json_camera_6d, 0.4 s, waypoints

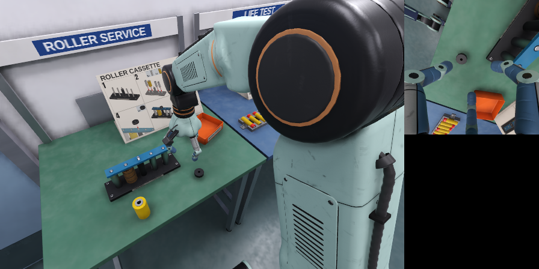R -49 47 625, 1 73 68, -56 -56 61, 73, tips 0 -44 146, 39 22 146, -38 22 147. Base. Camera 605, 0 -73 -68
{"arm": {"position": [-0.049, 0.047, 0.625], "rotation": [-0.831, 0.384, -0.403, -0.556, -0.564, 0.610], "gripper": 0.073, "thumb": [0.000, -0.044, 0.146], "index": [0.039, 0.022, 0.146], "middle": [-0.038, 0.022, 0.147]}, "base": [0.000, 0.000, 0.000]}

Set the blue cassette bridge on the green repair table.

{"arm": {"position": [-0.210, 0.045, 0.632], "rotation": [-0.830, 0.383, -0.405, -0.557, -0.562, 0.612], "gripper": 0.074, "thumb": [0.000, -0.045, 0.146], "index": [0.039, 0.023, 0.146], "middle": [-0.039, 0.023, 0.147]}, "base": [0.000, 0.000, 0.000]}
